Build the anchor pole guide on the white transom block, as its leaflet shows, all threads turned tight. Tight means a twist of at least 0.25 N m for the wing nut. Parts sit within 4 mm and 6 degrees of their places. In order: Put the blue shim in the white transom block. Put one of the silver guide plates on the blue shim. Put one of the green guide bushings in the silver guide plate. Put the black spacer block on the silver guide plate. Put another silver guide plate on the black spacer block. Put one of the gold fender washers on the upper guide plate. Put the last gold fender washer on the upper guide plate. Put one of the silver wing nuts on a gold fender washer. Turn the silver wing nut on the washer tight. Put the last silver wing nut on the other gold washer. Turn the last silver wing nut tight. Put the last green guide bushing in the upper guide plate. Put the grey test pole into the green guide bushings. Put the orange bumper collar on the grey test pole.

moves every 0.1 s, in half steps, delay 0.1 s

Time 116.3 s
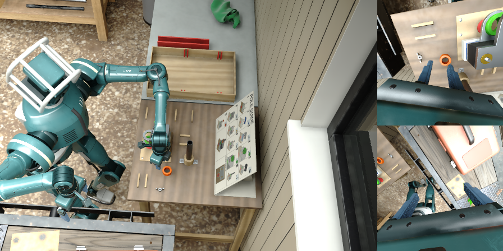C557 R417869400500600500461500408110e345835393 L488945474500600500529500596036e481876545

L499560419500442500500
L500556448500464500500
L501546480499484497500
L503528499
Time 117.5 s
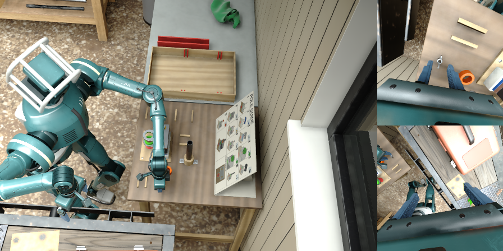C557 R417869400500600500461501408110e345835393 L487961460500600500495500600036e478885532

L501520498500502500500
L500520500500502500500
L500518500
L500514500
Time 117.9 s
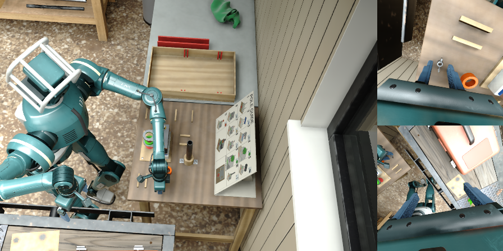C557 R417869400500600500461501408110e345835393 L488965460500600500496500600036e478887531

L500512500
L500512500
L500512500
hold
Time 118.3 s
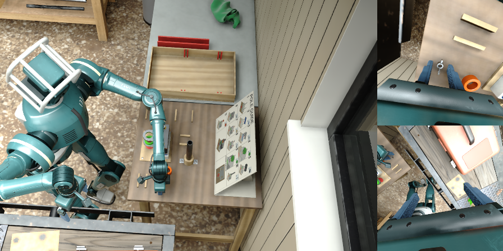C557 R417869400500600500461501408110e345835393 L488968460500600501496499600036e477889530

L500502500
L500500500500500500471
hold
hold
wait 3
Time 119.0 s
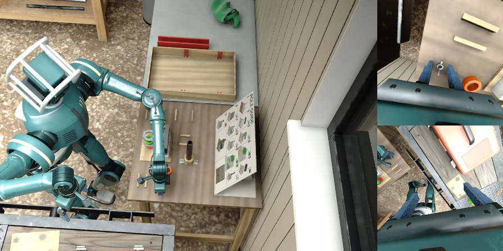C557 R417869400500600500461501408110e345835393 L488968460500600501496499600025e477889530

hold
hold
hold
hold
L500480500
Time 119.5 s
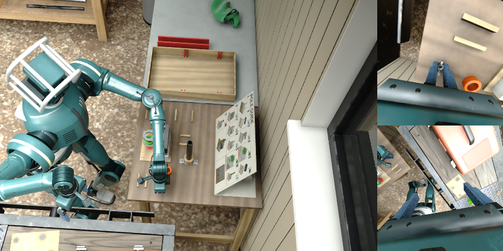C557 R417869400500600500461501408110e345835393 L488968460500600501496499600015e477889530

L500458504500502500500
L498442517500512500500
L497436532500522500500
L496428552500536500500
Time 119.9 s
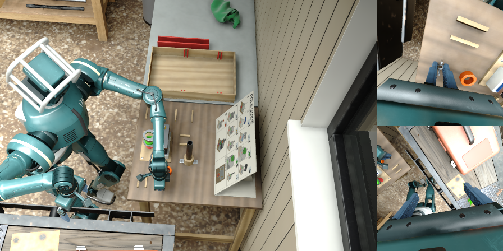C557 R417869400500600500461501408110e345835393 L487959462500600500501500600015e479883535

L493420571499548502500
L492420581499556502500
L493424588500560500500
L491440597502566501500
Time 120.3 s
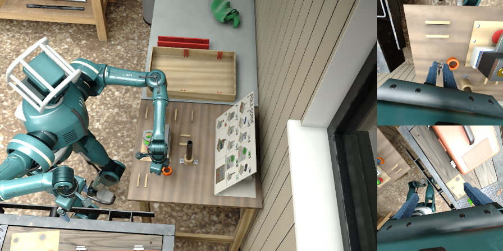C557 R417869400500600500461501408110e345835393 L486943477500600499536501593015e482873553

L490454603502572501500e493472600
L489474605502572501500
L490490598502568501500
L492500577502554501500
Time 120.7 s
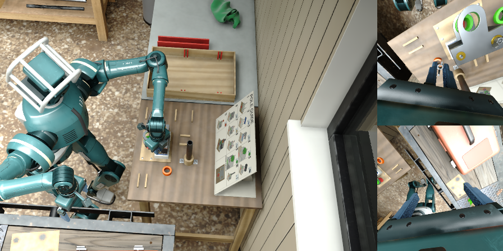C557 R417869400500600500461501408110e345834393 L484935498501600500576500565015e480870575

L496500552500538500500
L498500526500520500500
L500500509
L499500502502500501500
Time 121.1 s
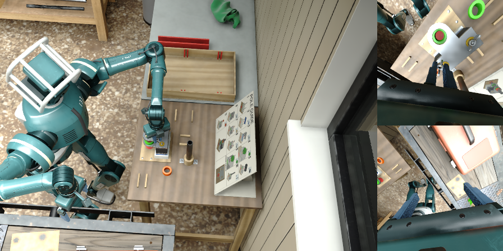C557 R417869400500600500461501408110e345834393 L483934507500600500589500545015e478871582

L500500500
hold
hold
hold
L507502499
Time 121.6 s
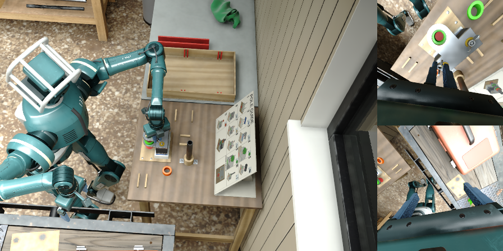C557 R417869400500600500461501408110e345834393 L483934507500600500589500546015e478870581

L513504497
L515504497499500502500
L515504497
L514504498
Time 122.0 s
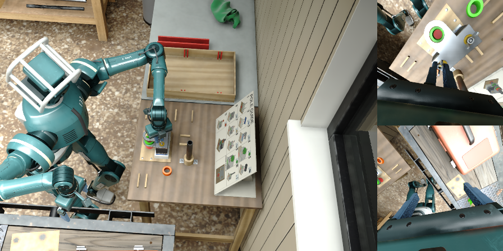C557 R417869400500600500461501408110e345834393 L486935507499600500589501546015e478871581

L512506499
L510508498
L505510498
L503512499498500499500
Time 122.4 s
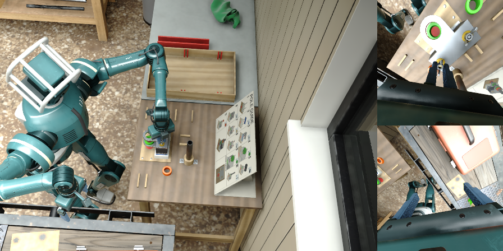C557 R417869400500600500461501408110e345834393 L488937506499600500589501546015e479872580

L500512500
L500512500
L500510500
L500506500
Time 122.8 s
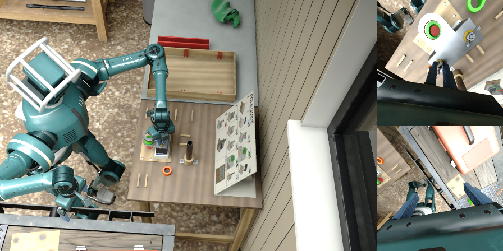C557 R417869400500600500461501408110e345834393 L488939506500600499589501546015e479873580

hold
hold
L499504502499544502500
L499504502502590501500e501500498
L499504502502612501500
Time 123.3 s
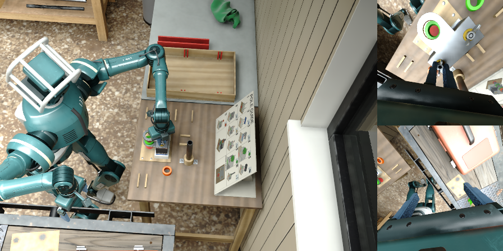C557 R417869400500600500461501408110e345834393 L488939506499600499596501527015e479873580

L499504502502616501500
L501504503499616502500
L501504503499616502500e500502500
L501504503502614501500
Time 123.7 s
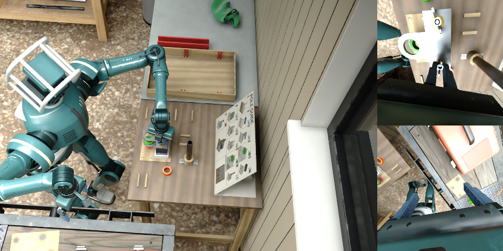C557 R417869400500600500461501408110e345834393 L488939506499600500586501448015e479874580

L502504501503614499500
L502504501500614500500
L502504501500614500500
L502504501500616500500e500500500
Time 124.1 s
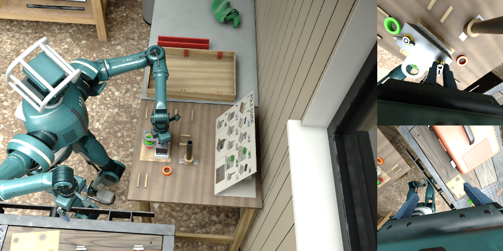C557 R417869400500600500461501408110e345835393 L488939506500600501522501402015e479875580

L502504501502616501500
L502504501502614501500
L502504501500614500500
L503504499500614500500
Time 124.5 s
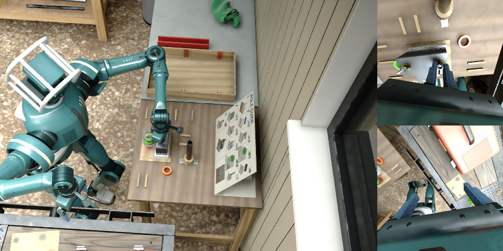C557 R417869400501600500461501408110e345834393 L488939506501600502444502417015e479876580

L503502499501608498500e499496502
L503500499501570498500
L503496499500528500500
L503494499500506500500
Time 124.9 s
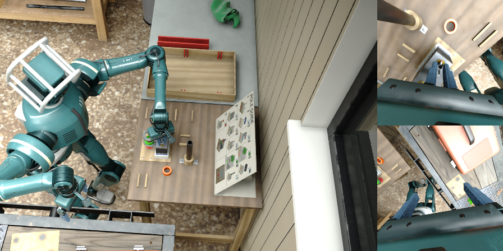C557 R417869400500600500461501408110e345835394 L488939506502600501406502465015e479875580

hold
hold
L500500500500500500500
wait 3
L500500500500500500521
hold
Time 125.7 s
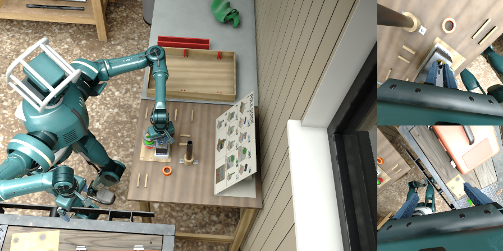C557 R417869400500600500461501408110e345835394 L488939506501600501406501465015e479875580

hold
hold
hold
hold
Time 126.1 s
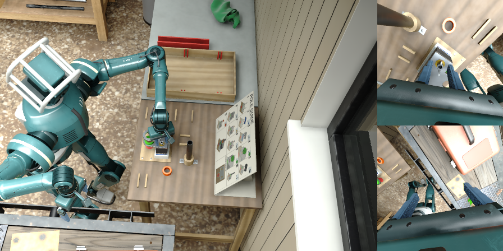C557 R417869400500600500461501408110e345835394 L488939506501600501406501465036e479875580

L498500499
L492496498499500502500
L491496491497496501500
L499498475497486501500
L501500462500476500500
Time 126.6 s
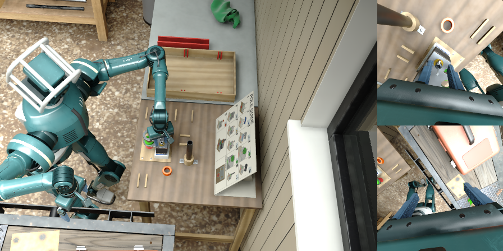C557 R417869400500600500461501408110e345835394 L487939505501600500407501463036e480875578

L492500462500470500500
L478500473500470500500
L471500487500470500500
L467500499500470500500
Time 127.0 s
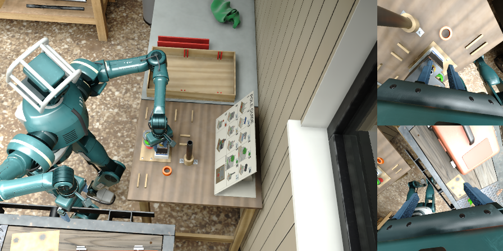C557 R417869400500600500461500408110e345835394 L485939499501600500417501445037e481875573

L469500513500470500500
L476500526499468502500
L486500531499468502500
L501500532500466500500
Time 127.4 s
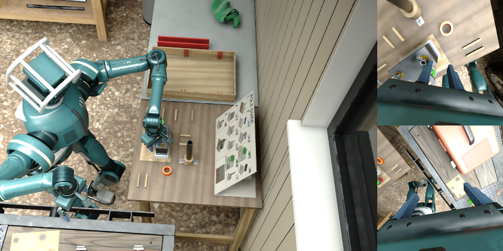C557 R417869400500600500461501408110e345835393 L479939501500600500431500428036e480875577

L519500528500466500500
L530502520502466501500e494494520
L539502507502466501500
L545500492500466500500
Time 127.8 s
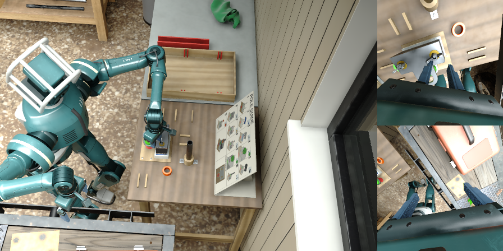C557 R417869400500600500461501408110e345835394 L483939506500600500450500413035e479874580

L546500481500466500500
L542500475501466498500
L525500468501466498500
L507500465499466497500
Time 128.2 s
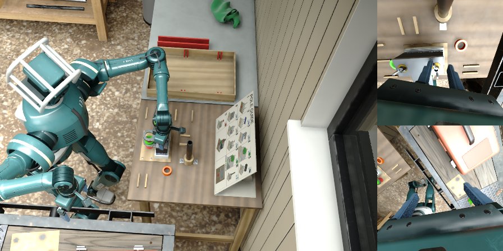C557 R417869400500600500461500408110e345835394 L492939502500600501473501404036e481875574

L491500469498464499500
L480500474498464499500
L472500485500464500500
L466500496500464500500
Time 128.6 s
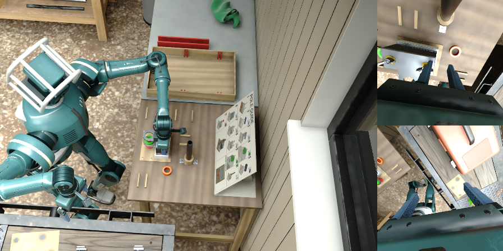C557 R417869400500600500461500408110e345835394 L490939497501600501499501400036e481875570

L469500509499462502500
L476500521499460502500
L491500531500460500500e493492530
L504500536500460500500e492492534
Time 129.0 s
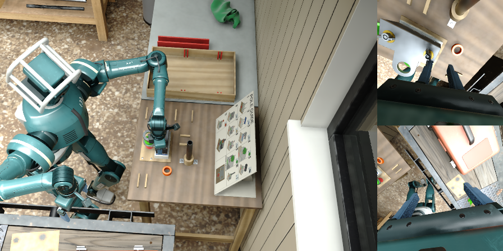C557 R417869400500600500461501408110e345835394 L485939499501600500526500403035e481874574

L518500534500460500500
L533502533502460501500
L542502528502460501500
L544502520500460500500
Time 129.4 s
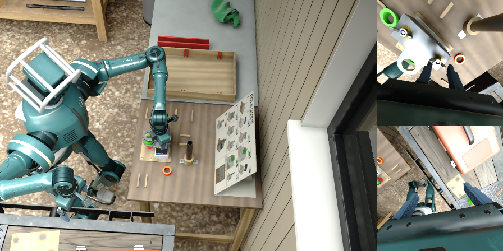C557 R417869400500600500461501408110e345835394 L489939505500600500553500415036e479874579

L541500503501460498500
L533500488501458498500
L523500478500458500500
L512500472498458499500
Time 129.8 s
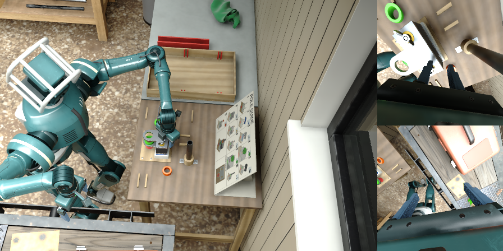C557 R417869400501600500461501408110e345835394 L496939506500600501576500435037e480874577

L498500470498458499500
L491500473501464498500
L491500482500480500500e502492487
hold
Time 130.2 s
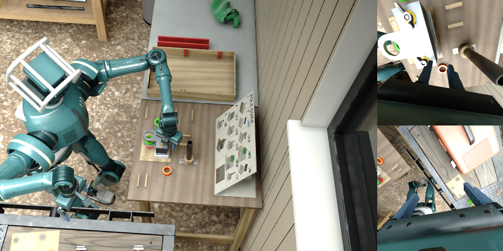C557 R417869400500600500461500408110e345835394 L496940500500600501590500457036e481874573

L498498499498498499500
hold
L500500500500500500500
L496500498500494500500
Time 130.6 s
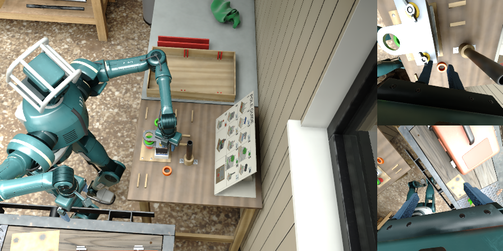C557 R417869400500600500461500408110e345835394 L496939500501600500591499459036e481873573

L486500497500478500500
L474500498500464500500
L470500507500456500500
L471500521499454502500
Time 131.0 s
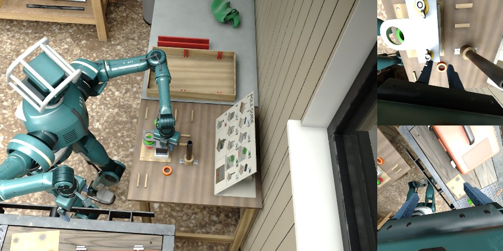C557 R417869400500600500461501408110e345835394 L493939500501600500597499475035e481873574

L478500534499454502500
L489500544499454502500
L495500549502452501500
L502502548502452501500e486494540
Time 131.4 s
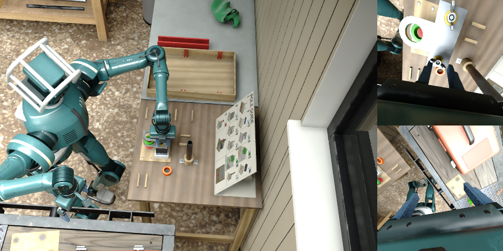C557 R417869400500600500461501408110e345835394 L489939507501600499600500508036e478873582

L514500539502452501500
L525500526502452501500
L529502513502452501500
L529502501501452498500
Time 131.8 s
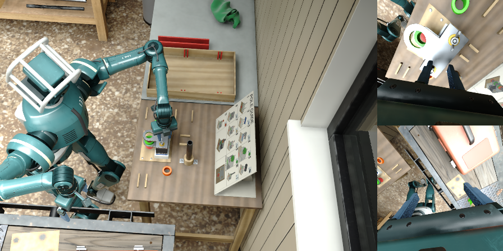C557 R417869400501600500461501408110e345835393 L492940514500600500591500542037e477873586

L524500488501452498500
L517500480500450500500
L511500474498448499500
L498500474500450500500
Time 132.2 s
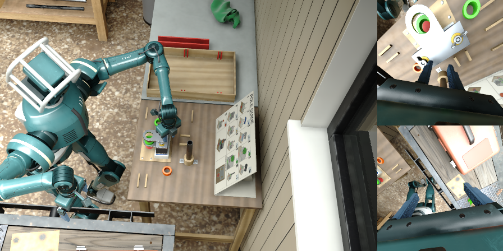C557 R417869400500600500461501408110e345835393 L497940511500600500570500571036e478873582

L482500475500450500500e506488476
L470500480498448499500e502488487
L460500491498448499500
L453500503500448500500
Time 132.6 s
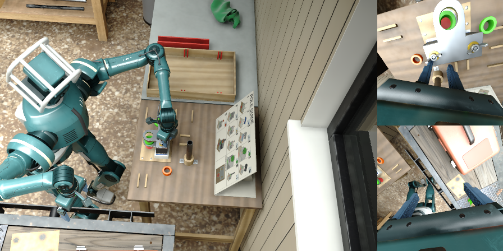C557 R417869400500600500461500408110e345835394 L493940507500600500540500592035e479871580

L452500511500448500500
L453500516500448500500
L465500525500446500500
L481500528499446502500
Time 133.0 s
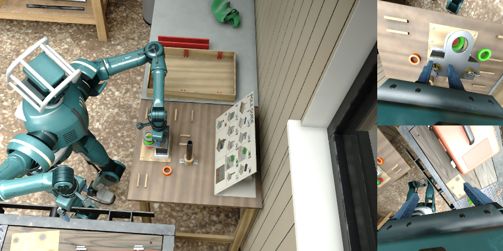C557 R417869400500600500461501408110e345835393 L484940510501600500503500600036e477871584

L494500529501446503500
L506500528502444501500
L517502520500444500500e493494514
L523502512500444500500
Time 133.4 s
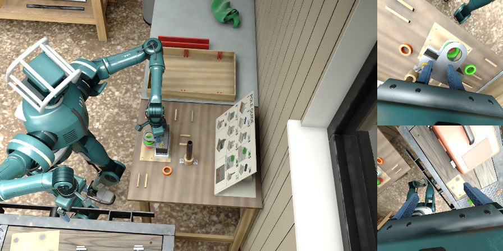C557 R417869400500600500461501408110e345835393 L483940515500600500464500593036e475871589

L526500502500444500500
L525500490500444500500
L519500476500442500500
L511500465501442498500
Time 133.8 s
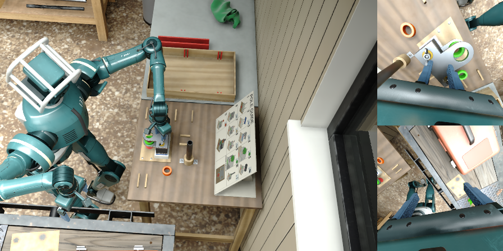C557 R417869400500600500461501408110e345835393 L487940515500600500430500572035e476870587

L500500460501442498500
L493500461500450500500
L499502472500472500500
L506502485498492499471
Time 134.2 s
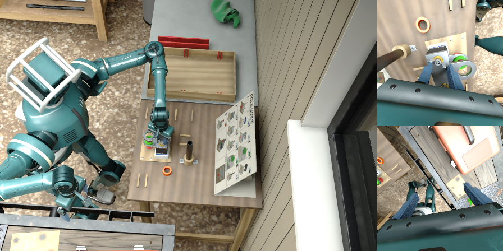C557 R417869400500600500461500408110e345835393 L487940507500600501409500540036e479870580

hold
hold
hold
hold
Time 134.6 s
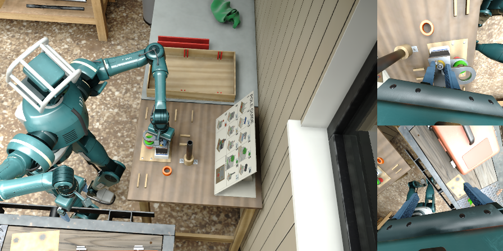C557 R417869400500600500461500408110e345835393 L488940506501600500408501540016e479870579

hold
hold
hold
L500500500500544500500e500498496
L500500500500588500500
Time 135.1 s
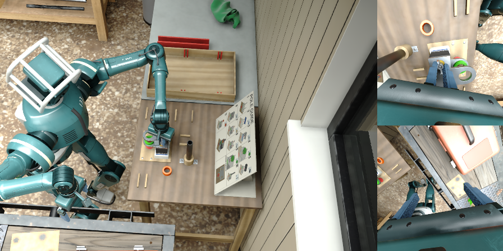C557 R417869400500600500461501408110e345835393 L488940506501600500413501549015e479870579

L500500500500608500500
L500500500502610501500
L500500500500610500500e500500500
L500500500500610500500
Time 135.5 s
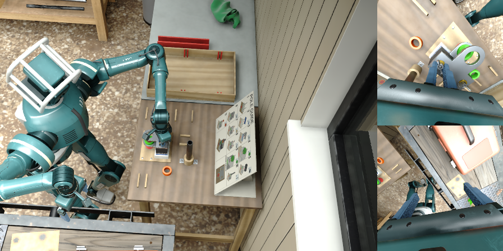C557 R417869400500600500461501408110e345835394 L488940506500600500473500596015e479871579

L500500500500610500500
L499500502500610500500
L499500502500610500500
L499500502500610500500e500502500
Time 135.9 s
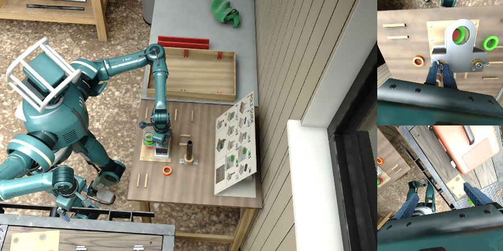C557 R417869400500600500461501408110e345835394 L488940506501600500549500587015e479872580

L499500502500610500500
L499500502500610500500
L499500502500610500500
L499500502500612500500e500502500
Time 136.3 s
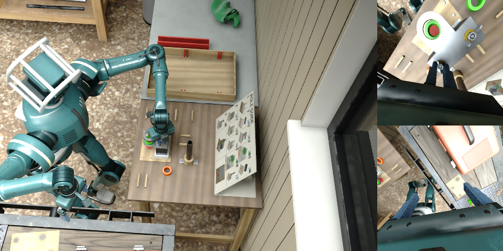C557 R417869400500600500461501408110e345835393 L488940506501600500597500526015e479873580

L499500502500610500500
L499500502500610500500
L499500502500610500500
L499500502500608500500e500498496
